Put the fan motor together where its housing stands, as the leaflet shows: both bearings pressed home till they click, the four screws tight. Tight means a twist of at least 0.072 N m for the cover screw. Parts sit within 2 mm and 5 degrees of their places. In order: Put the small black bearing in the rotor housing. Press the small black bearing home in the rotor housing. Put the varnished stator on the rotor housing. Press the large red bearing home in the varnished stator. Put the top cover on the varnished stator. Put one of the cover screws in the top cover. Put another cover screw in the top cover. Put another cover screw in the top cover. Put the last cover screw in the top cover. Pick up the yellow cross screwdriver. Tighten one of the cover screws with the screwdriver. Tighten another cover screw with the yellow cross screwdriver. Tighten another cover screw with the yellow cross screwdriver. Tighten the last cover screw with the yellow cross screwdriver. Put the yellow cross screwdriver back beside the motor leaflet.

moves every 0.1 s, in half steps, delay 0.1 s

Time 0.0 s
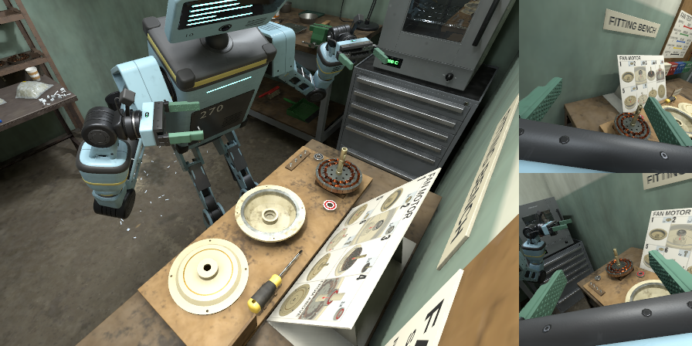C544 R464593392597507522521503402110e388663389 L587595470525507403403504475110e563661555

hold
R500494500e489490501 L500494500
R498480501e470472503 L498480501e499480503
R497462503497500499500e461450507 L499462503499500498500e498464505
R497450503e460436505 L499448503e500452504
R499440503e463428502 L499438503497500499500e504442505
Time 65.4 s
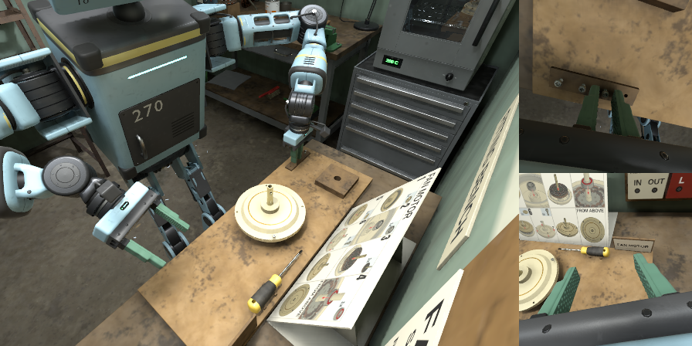C544 R459617322577557472466500406073e343572320 L531665435500600500438500421018e543576504

hold
L500500500500500500482
hold
hold
hold
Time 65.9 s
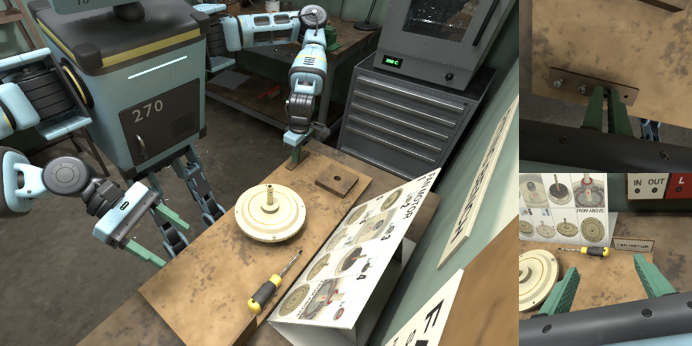C544 R459617322577557472466500406073e343572320 L531665435500600500438500421008e543577504

L500498500
L500488500
L498474496500498500500
L489454485500494500500e499474494
L478438473500490500500
L466430456500486500500
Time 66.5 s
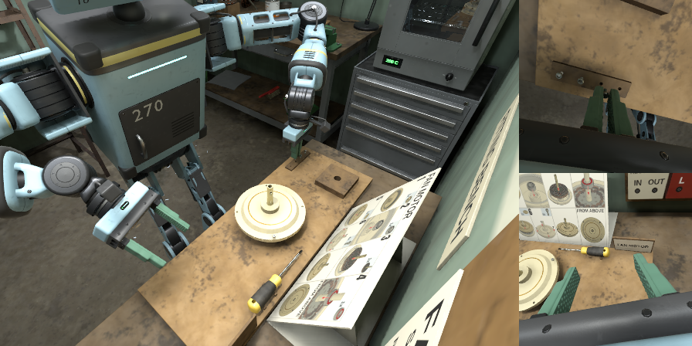C544 R459617322577557472466500406073e343572320 L529657433500600499441500419008e542574504

L454434444501482502500
L447450432502482499500e502468420
L440468422502482499500e498472402
L435486418500482500500e493484395
L437494417498482501500e487494396
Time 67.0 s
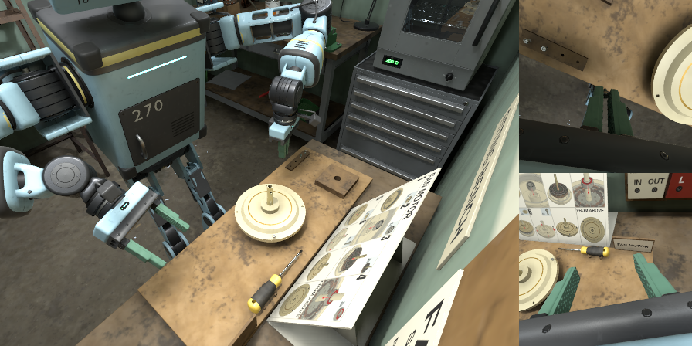C544 R459617322577557472466500406073e343572320 L516644416500600500455500411008e543566487

L436500419500484500500e481498397
L434498416500484500500e473498398
L434500416498482501500e465500401
L434502416498482501500
L435506418500482500500
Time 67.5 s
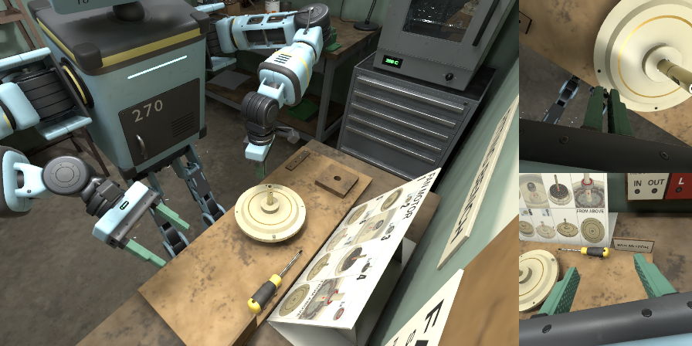C544 R459617322577557472466500406073e343572320 L498644393500600500470500405008e537565458

L436508419500484500500
L443516425498486501500
L451522437497486499500
L471526461
L488524484
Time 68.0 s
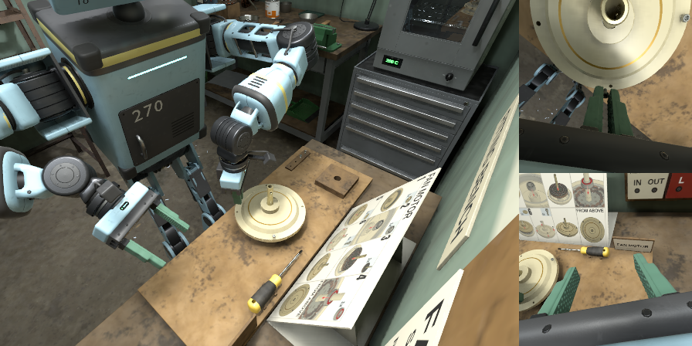C544 R459617321577557472466500406073e343572320 L483648373500600500484500401008e525569436

L498516496
hold
L501500502500498500500
hold
L500500500
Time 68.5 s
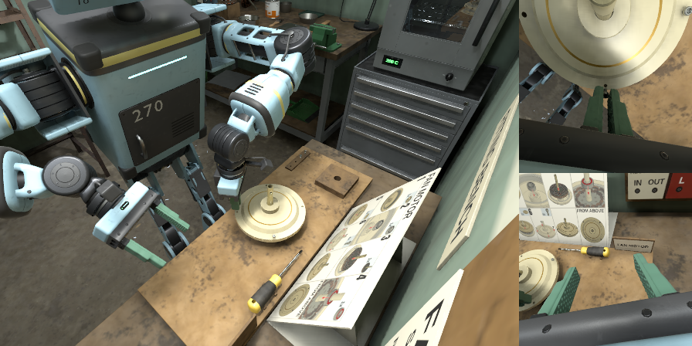C544 R459617322577557472466500406073e343572320 L483650372500600500485500401008e523571434

hold
L500504500
L500508500
L500510500
L502510499
L503508501
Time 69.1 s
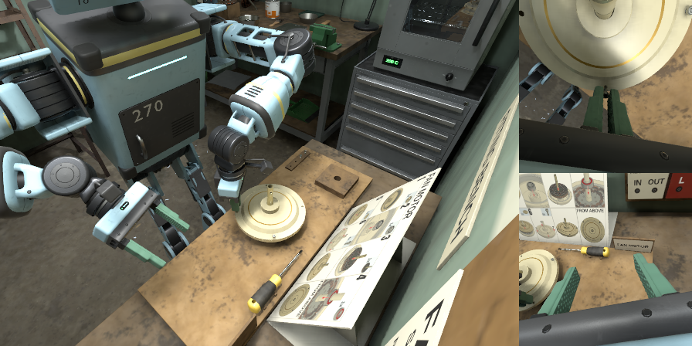C544 R459617322577557472466500406073e343572320 L482652372500600500485500401008e523572433

L501508502
L500510500
L500510500
L500510500
L500510500
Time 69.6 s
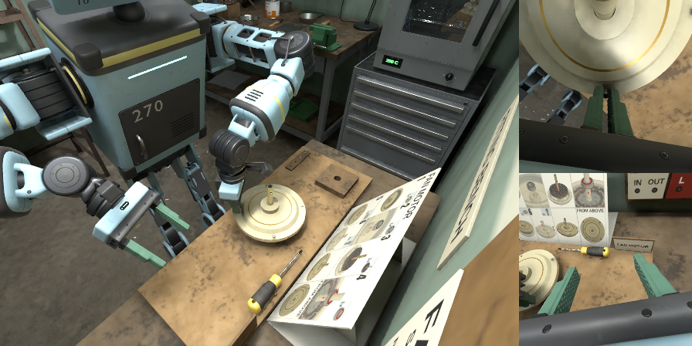C544 R459617322577557472466500406073e343572320 L483655372500600500485500401008e523574433

L500510500
L500508500
L500500500
hold
hold
hold
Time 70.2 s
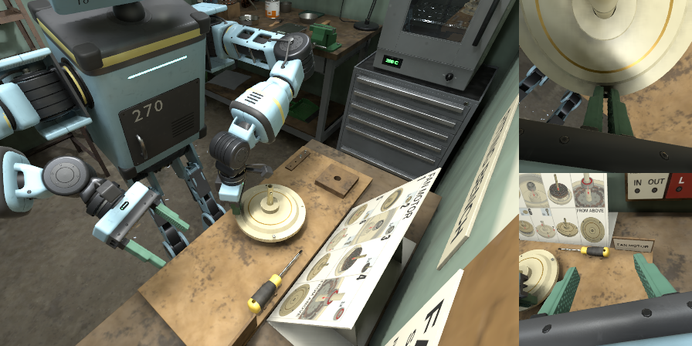C544 R459617322577557472466500406073e343572320 L483656372500600500485500401008e523575433

hold
hold
L500500500500500500514
L500500500500500500510
hold
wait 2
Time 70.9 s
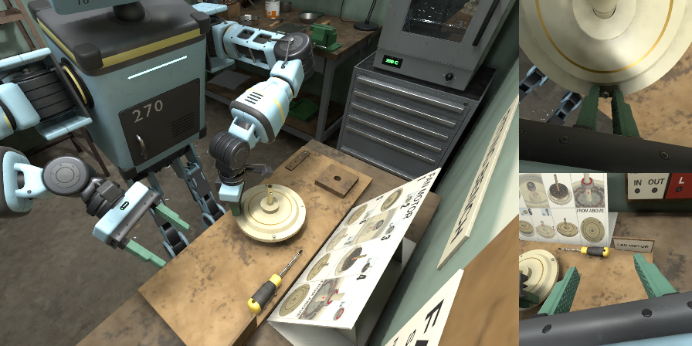C544 R459617322577557472466500406073e343572320 L483656372500600500485500401018e523575433

L500492500
L501480502
L515470517
L532464540
L549470563
L562480577501500502500
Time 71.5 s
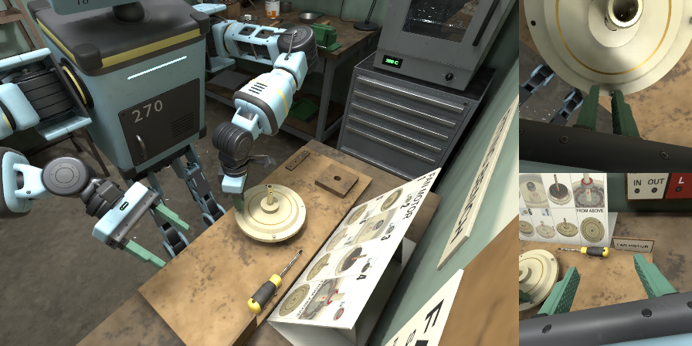C544 R459617321577557472466500406073e343572320 L486650376500600500485500401018e526571438

L567490583
L566496586
L566498586e538488597
L566500586
L566500584
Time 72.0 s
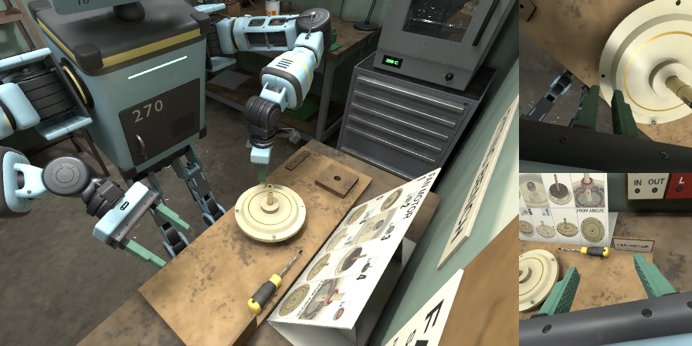C544 R459617322577557472466500406073e343572320 L503647399500600499485499401018e539567463

L566502586
L568502585
L566504584e504504604
L565514582e498508600
L564526581e493518598
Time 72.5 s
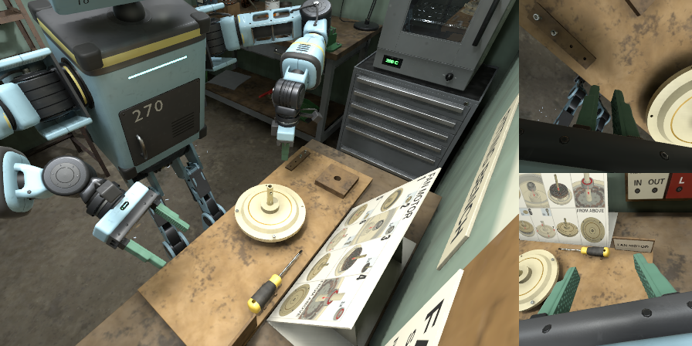C544 R459617322577557472466500406073e343572320 L521648422500600500485500401018e543568492

L558540572e490524578
L550550561
L533550542
L516538521
L505522506
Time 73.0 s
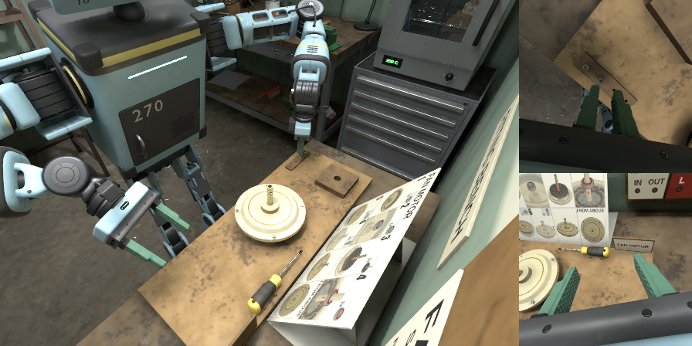C544 R459617322577557472466500406073e343572320 L535658440500600500485500401018e541574511

L503508501
hold
hold
L500500500
L500508500
L501514502
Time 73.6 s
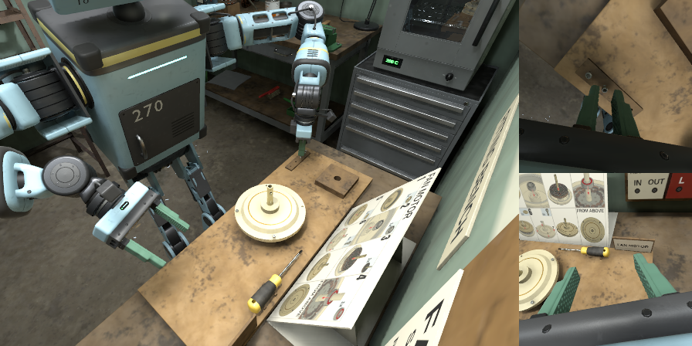C544 R459617322577557472466500406073e343572320 L536661441500600500485500401018e541575512

L501518502
L500516500
L500510500
hold
hold
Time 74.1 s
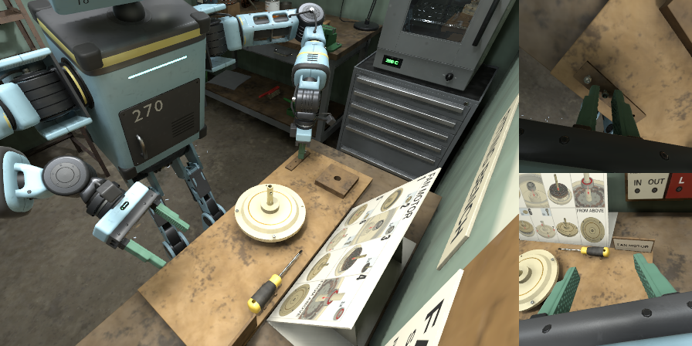C544 R459617322577557472466500406073e343572320 L536665441500600500485500401018e541577511

L498500501500500500482
hold
hold
hold
L500498500
L501488497
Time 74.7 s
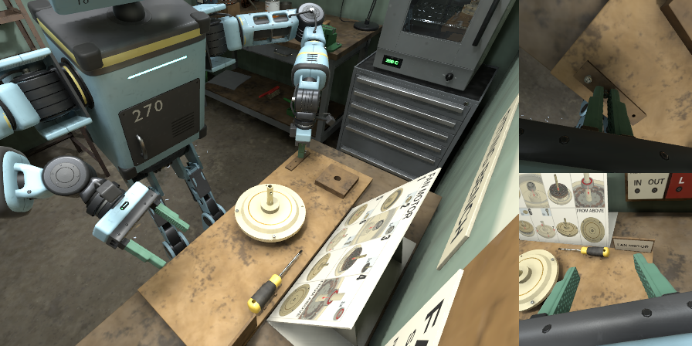C544 R459617322577557472466500406073e343572320 L536665441500600500485500401008e541577511

L500478491
L496472467
L493470437e512480439
L490474412e513478414
L489478399e509484401
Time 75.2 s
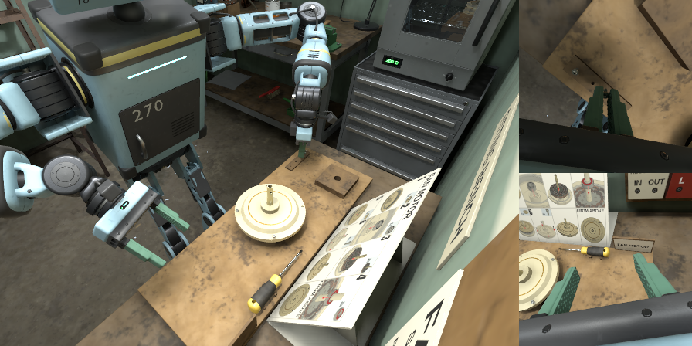C544 R459617322577557472466500406073e343572320 L535659434500600500485500401008e542574505

L487480396e504490399
L488480398e497492402
L489478395e490494403
L489476395e485494406
L488480398e480498405
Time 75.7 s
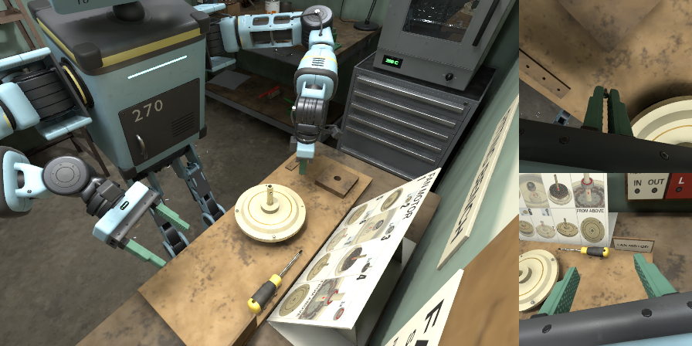C544 R459617322577557472466500406073e343572320 L532653406500600500485500401008e543571478

L488480398
L489480404
L490484416
L494502445
L497514475
